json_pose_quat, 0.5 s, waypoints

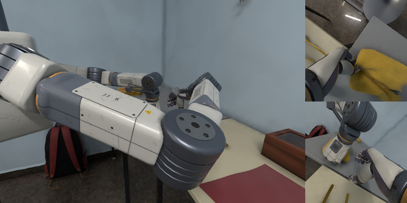R 565 -230 894, 13 36 -92, 33 86 39, 57, tips 15 11 125, 21 83 126, 4 82 126, -12 83 121, -28 85 109. L 523 -108 811, 46 53 -71, 47 53 70, 0, tips 15 -38 126, 22 -51 126, 3 -49 126, -13 -47 121, -27 -49 110. Camera 36 -628 1142, 67 68 -31, 71 -70 0
{"right": {"position": [0.565, -0.230, 0.894], "rotation": [0.033, 0.177, 0.964, 0.195], "gripper": 0.057, "thumb": [0.015, 0.011, 0.125], "index": [0.021, 0.083, 0.126], "middle": [0.004, 0.082, 0.126], "ring": [-0.012, 0.083, 0.121], "little": [-0.028, 0.085, 0.109]}, "left": {"position": [0.523, -0.108, 0.811], "rotation": [0.133, 0.325, 0.866, 0.356], "gripper": 0.000, "thumb": [0.015, -0.038, 0.126], "index": [0.022, -0.051, 0.126], "middle": [0.003, -0.049, 0.126], "ring": [-0.013, -0.047, 0.121], "little": [-0.027, -0.049, 0.110]}}

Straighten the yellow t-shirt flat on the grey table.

{"right": {"position": [0.576, -0.215, 0.883], "rotation": [0.039, 0.174, 0.961, 0.212], "gripper": 0.056, "index": [0.021, 0.082, 0.126], "little": [-0.027, 0.085, 0.110]}, "left": {"thumb": [0.019, -0.073, 0.109], "index": [0.019, -0.032, 0.118], "middle": [0.004, -0.039, 0.121], "little": [-0.028, -0.050, 0.109]}}
